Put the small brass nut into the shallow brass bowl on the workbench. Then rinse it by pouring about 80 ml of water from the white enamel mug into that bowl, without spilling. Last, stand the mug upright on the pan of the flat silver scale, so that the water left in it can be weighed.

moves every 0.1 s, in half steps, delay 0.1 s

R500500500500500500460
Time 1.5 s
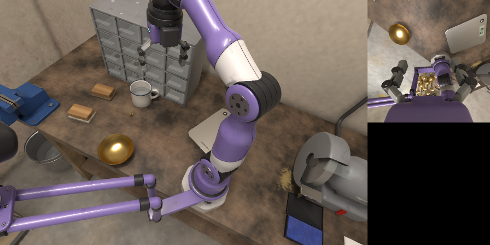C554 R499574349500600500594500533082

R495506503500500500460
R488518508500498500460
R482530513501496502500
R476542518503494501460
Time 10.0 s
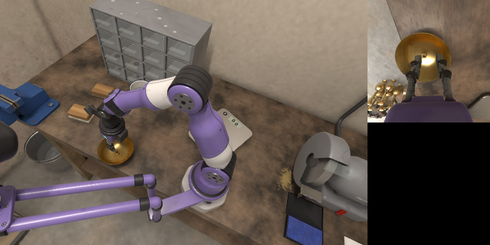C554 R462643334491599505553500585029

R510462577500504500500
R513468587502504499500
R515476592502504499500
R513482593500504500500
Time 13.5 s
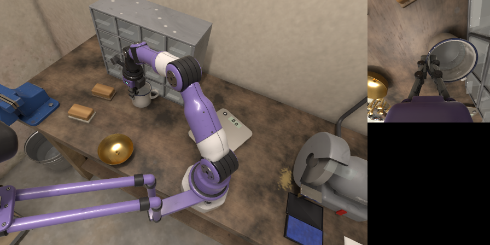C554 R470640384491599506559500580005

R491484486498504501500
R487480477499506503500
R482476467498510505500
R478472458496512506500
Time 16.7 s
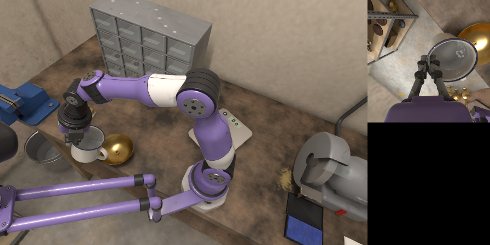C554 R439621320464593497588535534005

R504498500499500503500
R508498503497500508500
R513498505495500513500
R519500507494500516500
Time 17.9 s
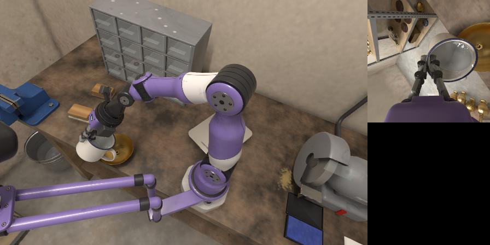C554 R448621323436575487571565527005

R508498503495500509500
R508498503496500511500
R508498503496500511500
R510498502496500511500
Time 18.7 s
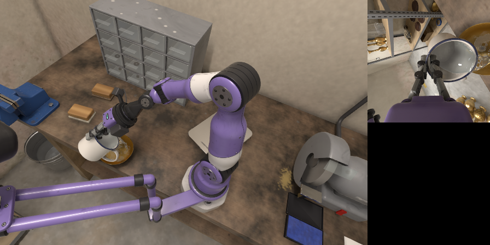C554 R451620325424563482559578523005

R507498501496500511500
R506500504496500511500
R506500504496500506500
R504498503498500505500
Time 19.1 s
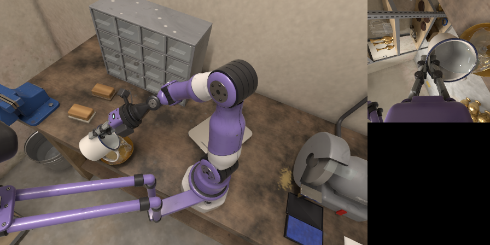C554 R453620326419555480552583520005

hold
R502500499
hold
hold
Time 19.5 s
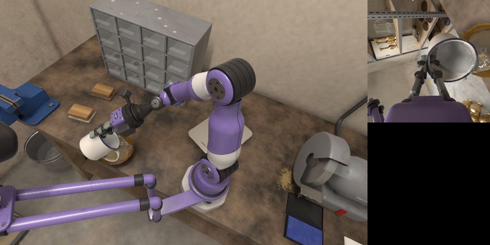C554 R454620326418553480550585519005

hold
hold
R497498499
R496500497500500496500
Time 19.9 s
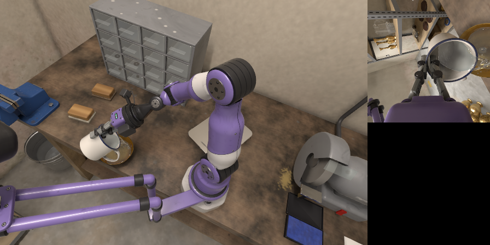C554 R454620326418553480550585519005

R494502496504498489500
R488502494507498483500
R481500493508498476500
R477500493511500472500
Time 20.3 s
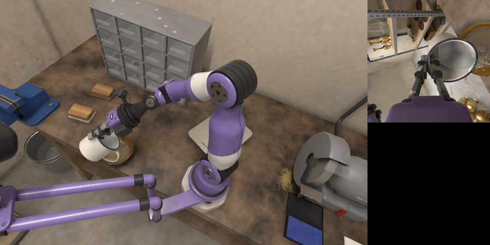C554 R452621325423560481557579522005

R477498493513500472500
R474496492514500469500
R473498491514502469500
R473498491513502472500
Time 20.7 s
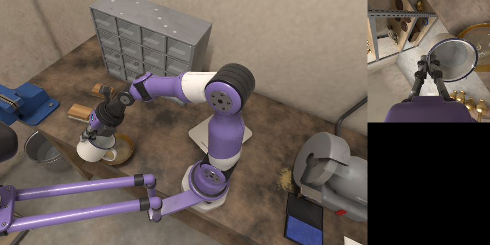C554 R447621323440579487574561529005

R476498492512500474500
R478498491508500476500
R483498493507500481500
R488498494506500488500
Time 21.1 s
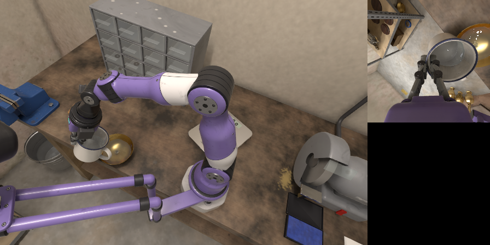C554 R441621321459591495585541533005

R494498496
hold
R500500500500500500500
hold
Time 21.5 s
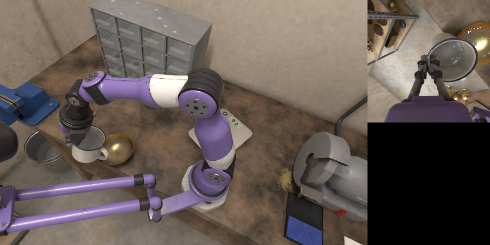C554 R439621320463593497587535534005

hold
R503498501501500497500
R510498506501504497500
R519500513499508498500
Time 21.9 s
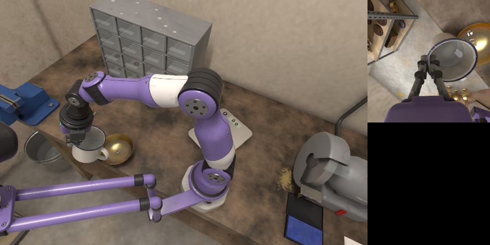C554 R440621320464593498588535534005

R533504522498514496500
R543506530499518494500
R555506536498522492500
R565506542498528492500
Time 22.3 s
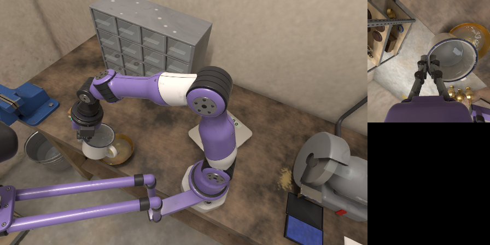C554 R446622325466594500591533525005

R573508547497530490500
R579510549497532490500
R581510548497532490500
R582510547498532487500
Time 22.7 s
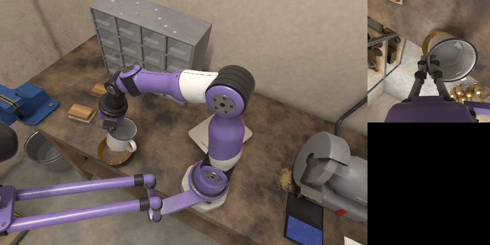C554 R462624335472596505596528503005

R583510544498534487500
R585508539497534490500
R587506534497534490500
R590506530498534487500
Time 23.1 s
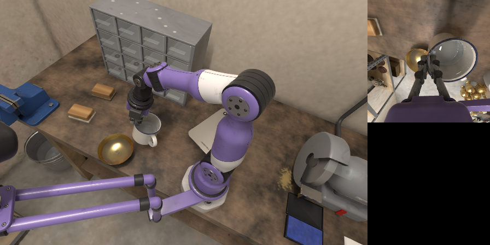C554 R481626345480598509595521478005

R592506525498532487500
R594504520497532490500
R595504517497534490500
R592504516497534488500
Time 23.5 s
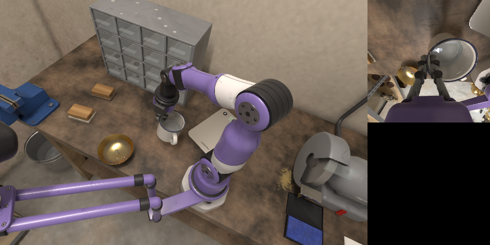C554 R501627350489599511588514455005

R592504516497532488500
R592502516497532488500
R592504516497532488500
R587506514497530490500
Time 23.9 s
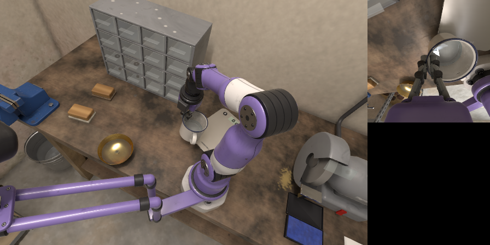C554 R522628354499600510575507434005

R581506512498526492500
R573508509498520492500
R559508507498514492500
R545508507497510495500
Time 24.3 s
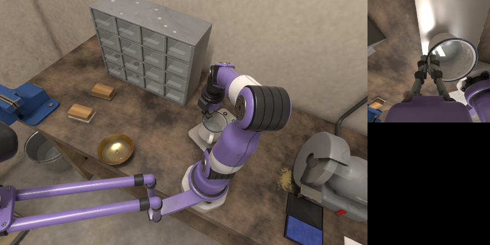C554 R540630356506600508561503421005

R532506507498506496500
R522506505
hold
hold
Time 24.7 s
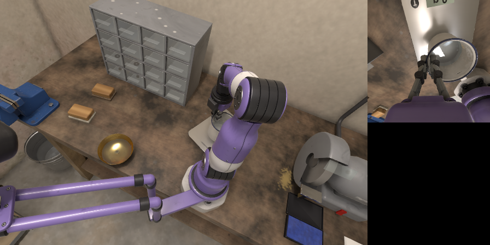C554 R547632358508599507557501418005

R500498500
hold
hold
hold
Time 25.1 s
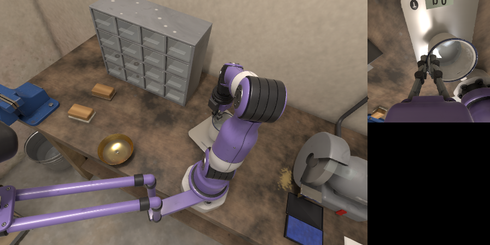C554 R548632358509599507557500418005

hold
R500502500
R500506500
R500508500
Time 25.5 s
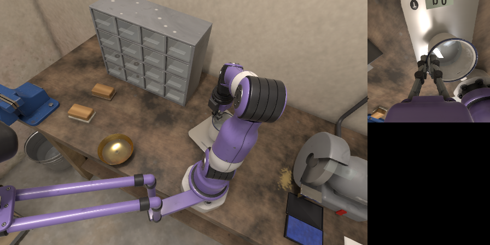C554 R548632358509599507557500418005

R500508500
R500508500
R500508500
R500506500
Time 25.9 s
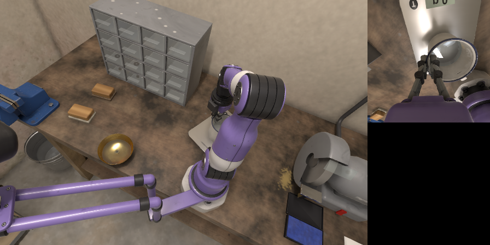C554 R548635358509599507557500418005

R500504500
hold
hold
hold
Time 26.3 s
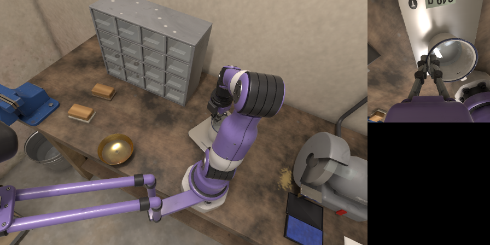C554 R548636358509599506557500418005

R500500500500502500521
R500502500
hold
hold
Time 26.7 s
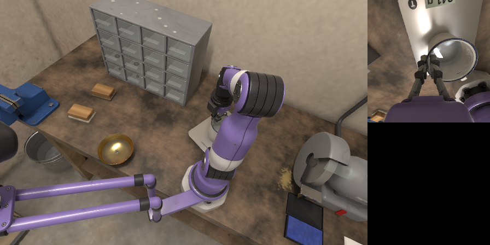C554 R548636358509599506556500417005

hold
hold
hold
R499494498
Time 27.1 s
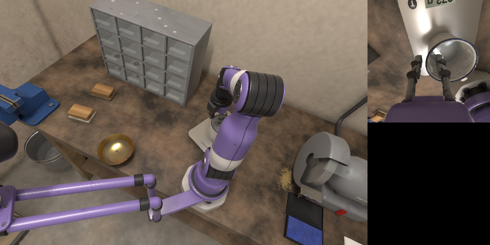C554 R548636358509599506556500417027

R499488498
R497478499
R494466501500498500540
R492454502500500500540
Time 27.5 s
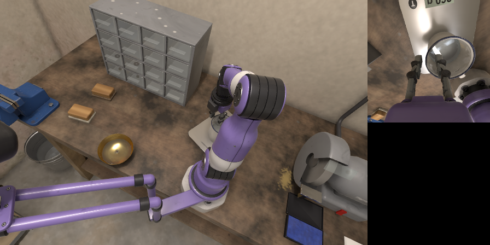C554 R547633358509599506556500417027

R489442505500500500540
R487438506500500500540
R487440506500500500540
R488452508498500501535
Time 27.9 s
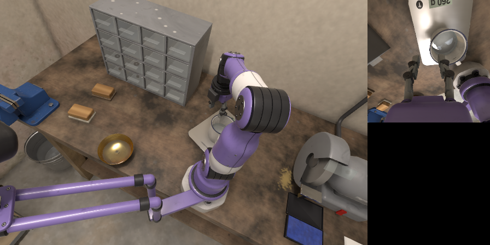C554 R545622358509599507557501418037

R490464507
R493480503
R498492501
hold
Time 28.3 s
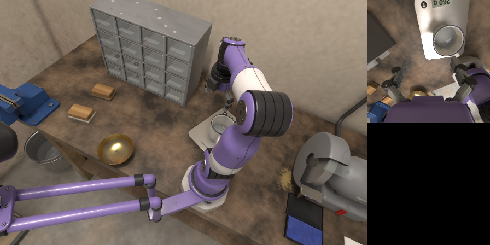C554 R543612360509599506557500418082

hold
hold
hold
hold
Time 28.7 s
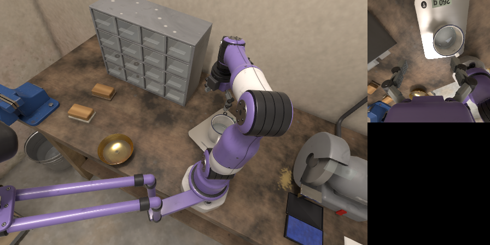C554 R543612360509599506557500418082

hold
hold
hold
hold
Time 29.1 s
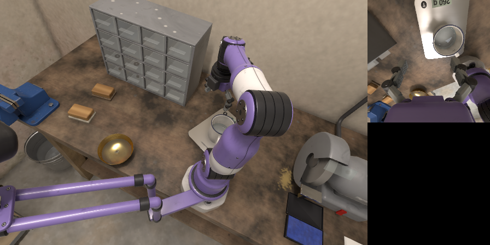C554 R543612360509599506557500418082

hold
hold
hold
hold
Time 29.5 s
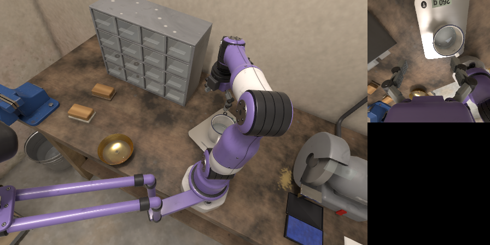C554 R543612360509599506557500418082

hold
hold
hold
hold
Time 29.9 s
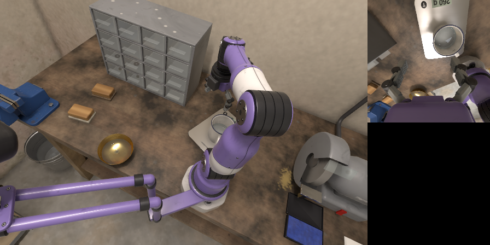C554 R543612360509599506557500418082

hold
hold
hold
hold
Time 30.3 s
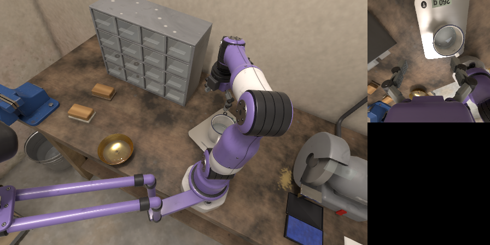C554 R543612360509599506557500418082

hold
hold
hold
hold
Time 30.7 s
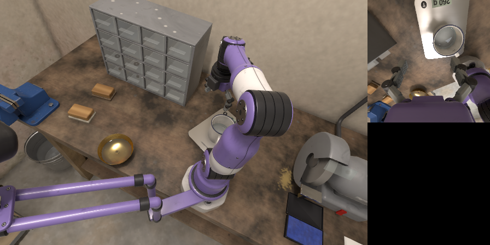C554 R543612360509599506557500418082

hold
hold
hold
hold
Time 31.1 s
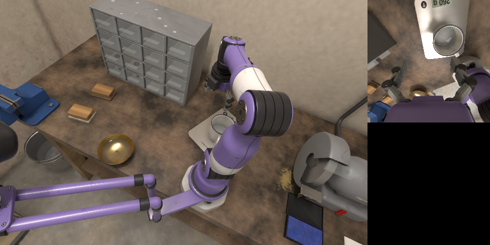C554 R543612360509599506557500418082

hold
hold
hold
hold
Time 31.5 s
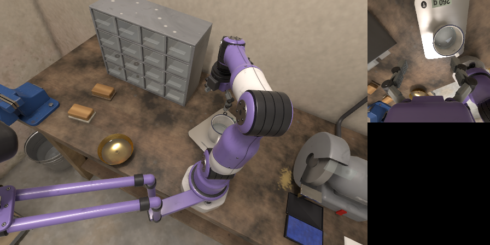C554 R543612360509599506557500418082

done
